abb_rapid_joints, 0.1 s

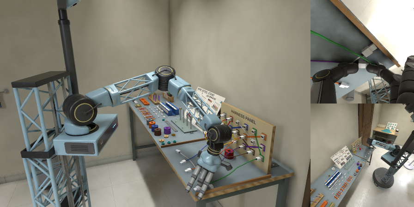R joints -41 78 -66 103 72 75 63, 654 -12 11, -23 6 -97, -44 -90 5, 19, tips 0 -22 156, 30 123 159, 0 20 159, -30 125 157. Torso joints 566. Base. Camera 555 -997 719, -12 95 -29, 99 11 -4
MoveAbsJ [-41.5,77.6,-65.8,102.6,72.5,74.7,63.2], vmax, fine, tool0;
g_MoveTo 18.8;
Set_thumb [0.0,-21.7,155.8];
Set_index [30.3,122.8,158.7];
Set_middle [0.0,20.4,158.8];
Set_ring [-30.3,124.8,156.8];
Set_torso [566.1];
Set_base [0.0,0.0,0.0];

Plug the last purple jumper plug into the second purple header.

MoveAbsJ [-41.5,77.8,-65.5,102.5,72.6,74.6,63.2], vmax, fine, tool0;
g_MoveTo 10.6;
Set_thumb [0.0,-18.7,155.8];
Set_index [30.3,120.8,160.7];
Set_middle [0.0,12.4,156.8];
Set_ring [-30.3,118.8,161.8];
Set_base [-0.1,0.0,0.0];
